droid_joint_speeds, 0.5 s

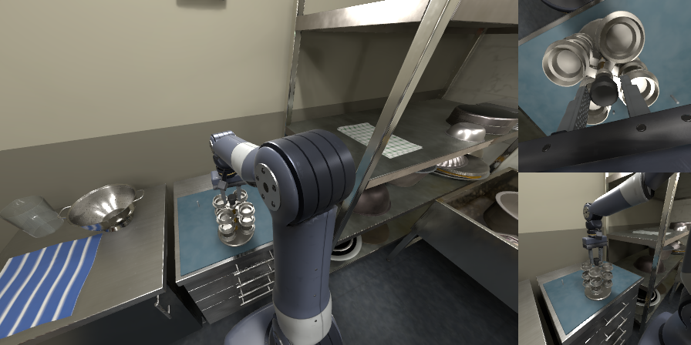R joints -6 20 84 0 77 13, 473 45 207, 0 -1 -100, 12 99 -1, 42. Torso joints 502. Base. Camera 21 121 671, 73 -30 -61, -38 -93 0

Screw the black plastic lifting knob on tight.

[0.00, 0.00, 0.00, 0.00, 0.00, -2.06, 0.62, 0.000, 0.000, 0.000, 0.000]
